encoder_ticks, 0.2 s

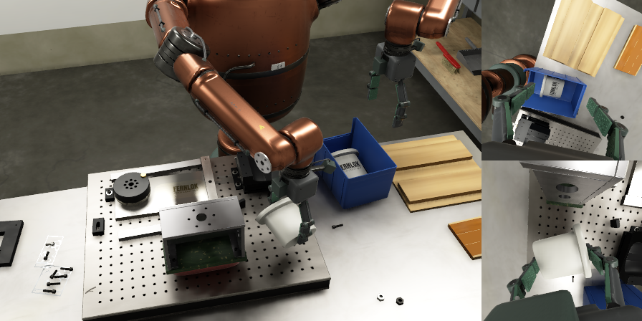R joints 102 24 -110 41 -54 80 -82, 690 -43 101, -5 -2 -100, -93 -36 6, 101. L joints 125 82 -121 110 -64 74 -44, 452 284 208, 0 1 -100, 99 12 0, 119. Torso joints 470. Camera 1491 -318 1061, -73 15 -67, 21 98 -1
3203,2323,793,2510,1435,2956,1115,101,3465,2977,670,3303,1315,2887,1552,119,470

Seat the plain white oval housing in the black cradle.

3277,2432,791,2760,1424,2894,1292,86,3465,2977,670,3304,1314,2887,1553,119,470
